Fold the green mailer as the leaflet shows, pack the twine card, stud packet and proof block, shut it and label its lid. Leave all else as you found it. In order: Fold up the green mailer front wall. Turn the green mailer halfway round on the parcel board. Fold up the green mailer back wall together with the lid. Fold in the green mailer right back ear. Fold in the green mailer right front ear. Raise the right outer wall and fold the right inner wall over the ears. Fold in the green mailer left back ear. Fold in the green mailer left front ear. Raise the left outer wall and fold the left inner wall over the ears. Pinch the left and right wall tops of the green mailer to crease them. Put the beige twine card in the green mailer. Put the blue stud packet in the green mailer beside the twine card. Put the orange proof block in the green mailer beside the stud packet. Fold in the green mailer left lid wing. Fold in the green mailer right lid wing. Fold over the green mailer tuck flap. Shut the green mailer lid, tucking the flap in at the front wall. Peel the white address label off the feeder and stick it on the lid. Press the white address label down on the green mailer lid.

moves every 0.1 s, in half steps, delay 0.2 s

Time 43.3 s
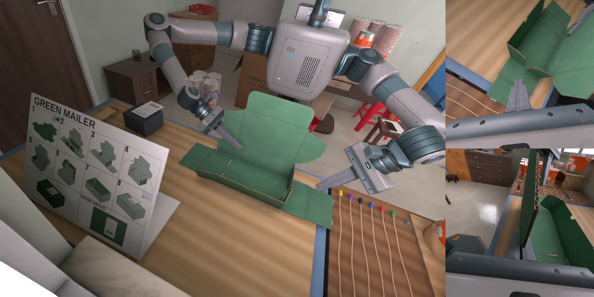C542 R536628395580548464459500409002e443558485 L593619345459589520469466589000e693583365

R494478505495500488500 L597518457547428498500
R494484505 L593534456545434497500
L582550461540442498500
L556568474527460500500
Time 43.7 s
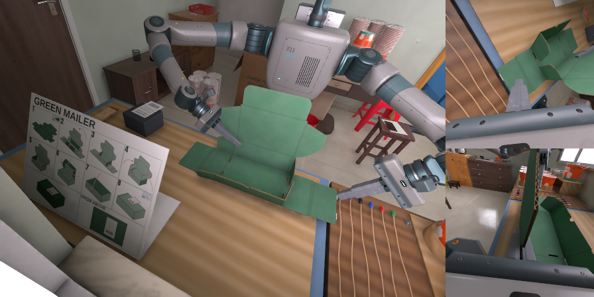C542 R535624395582543463459500409002e442562489 L608620338451584524437447557000e706582371

L529580488516478503500
L497574503506492506500
L472556514504498508500
L453520523503500509500
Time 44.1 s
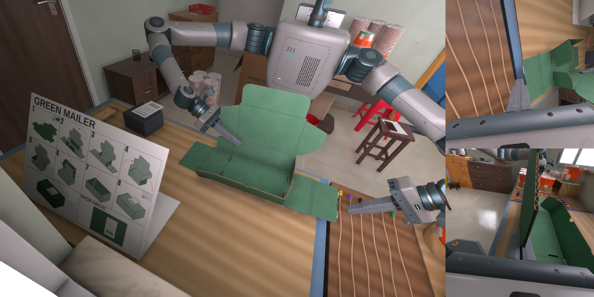C542 R534624395583542463459500409002e441563490 L617631334445579526428439533000e714586376

L446486525505500512500
R504504501502500501500 L444448526505500516500
R506510500503500505500 L444420526507500519500e487490488
R511514499504500508500 L430408535509500519500
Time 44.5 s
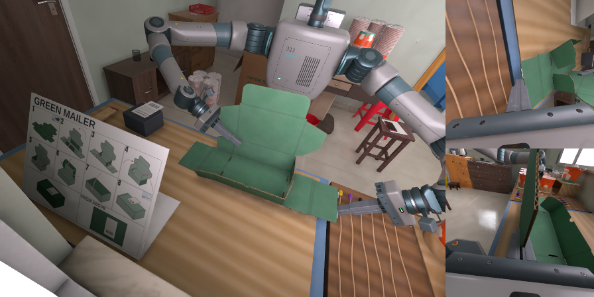C542 R534624395583542462459500409002e441563490 L610634336440576527431435530000e712590377

R509516499503500509500 L426414535507500517500
R509518499506500508500 L440438530
R509518499506498508500e508476467 L465466518e482502490
R506512500505498506500 Le489502495
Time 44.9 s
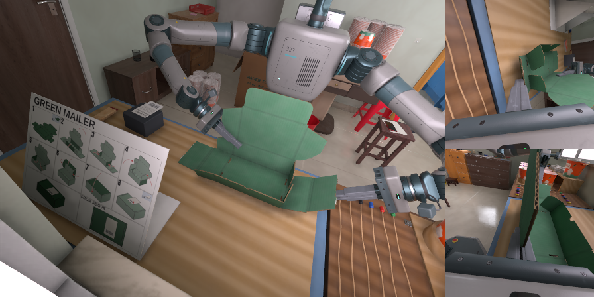C542 R535627395580547463458499409002e442560488 L599621341433568530438427528000e710588375

R506508502
hold
hold
hold
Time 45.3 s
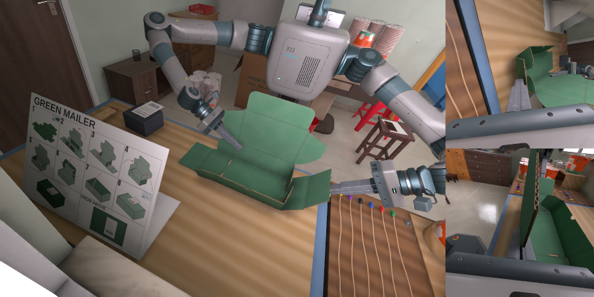C542 R536628394579549464458500409002e443557484 L596618343432567531439426527000e708588374

L482504490491512514540
L466512481484526531540
L452518472479536541540
L446520473475538547540
L439516475472536548534
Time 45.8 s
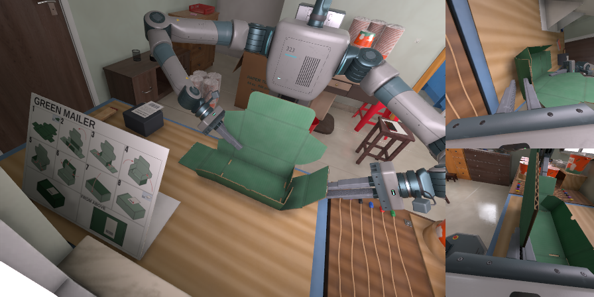C542 R536628394579550463458499409002e443557484 L594619342430564532445423533037e706590373

L433510479470534549500
L424504482468532549500
L418500487466532548500
L415498490466530548500
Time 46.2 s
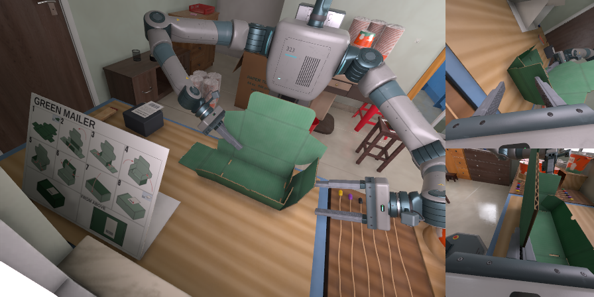C542 R536628394579550464458499409002e443557484 L585622337423549540476419553080e695600372

L413498496469526545500
L416502507477518533500
L425504518486510517500
L456504532496506501500
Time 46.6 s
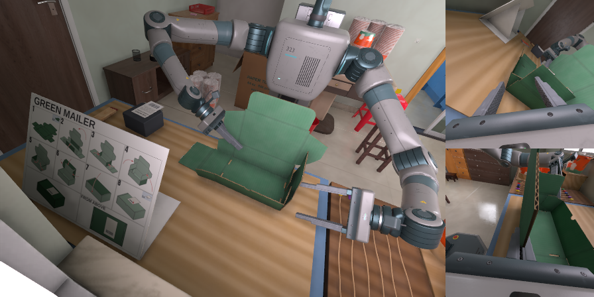C542 R536628394579550464458499409002e443557484 L572622335419535547508427568080e680607370

L486498538499506489500
L506494540504510474500
R502502501502500501500 L514492536506516460500
L516492530507520450500
